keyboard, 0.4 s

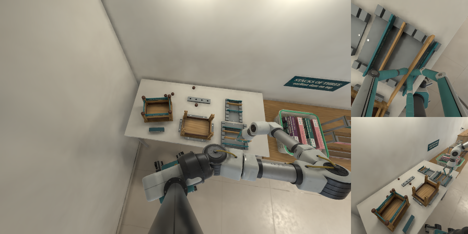R 490 1044 242, 0 100 0, -15 0 -99, 1, tips 0 -9 199, 3 4 199, -5 4 198. Base. Camera 1134, -1 92 39, 100 1 0

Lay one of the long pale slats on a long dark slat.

> a38 r86 w4 z11 index 0 -1 1
